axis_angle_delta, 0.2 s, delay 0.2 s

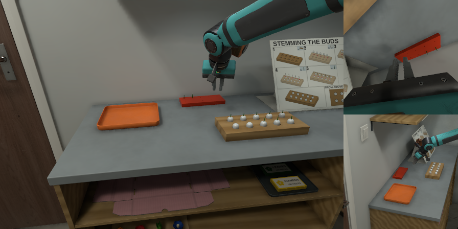R 736 -71 900, 41 -32 -86, 61 79 0, 14. Camera 107 411 1155, 82 -37 -43, -42 -91 -3

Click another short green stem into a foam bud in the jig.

position: 11.5 2.1 -2.3; rotation: -0.17 -0.44 0.88 2.0
